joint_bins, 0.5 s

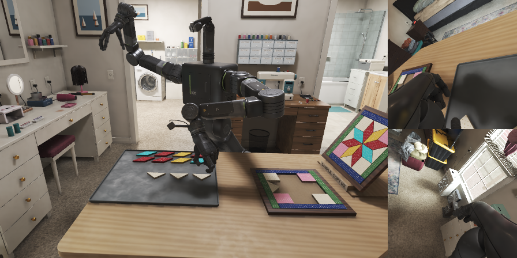R joints 133 69 -68 96 95 -116 29, 343 -394 474, 0 0 -100, 100 0 0, 96, tips 15 -12 123, 21 106 124, 4 106 125, -13 107 122, -28 104 102. L joints 86 56 -95 109 55 -106 129, 452 351 57, 0 0 -100, -23 -97 0, 26, tips 16 -18 106, 17 -75 108, 6 -43 74, -10 -40 66, -21 -39 59. Torso joints 292. Base. Camera 1059 851 514, -69 -63 -35, -67 74 1

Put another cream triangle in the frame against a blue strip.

128 128 128 128 128 128 128 255 128 128 128 128 128 128 128 128 128 128 128 128 128 128 128 132 86 123 106 114 156 83 69 128 128 128 128 128 128 128 128 128 128 128 128 128 128 128 128 128 128 128
